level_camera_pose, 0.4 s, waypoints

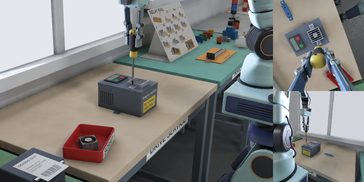R -1 313 1290, 2 100 3, 77 0 -64, 31. Base. Camera 593, 1 36 93, 100 -3 0
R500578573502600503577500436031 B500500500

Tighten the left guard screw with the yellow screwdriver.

R500578573499600503596500526022
